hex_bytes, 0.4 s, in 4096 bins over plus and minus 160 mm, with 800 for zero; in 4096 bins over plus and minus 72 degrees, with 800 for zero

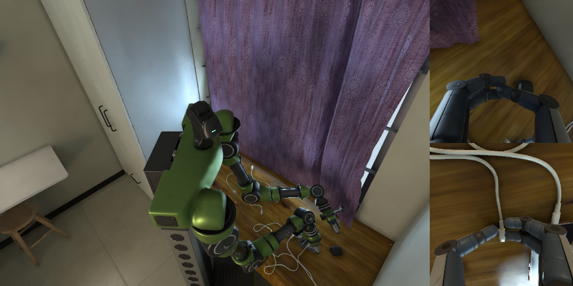R 376 1277 607, -4 100 5, -62 -6 78, 9, tips 0 -14 130, 12 13 131, -12 12 131. L 541 1214 661, 45 85 -28, -6 -29 -96, 0, tips 0 1 124, 12 -2 128, -12 -2 128. Base. Camera 1279, -6 64 77, 100 9 0

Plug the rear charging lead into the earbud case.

7FF803809800800800FFF8008067F58007B88018007F47F6800800800800800800FFF800889866800782850800782850800800800
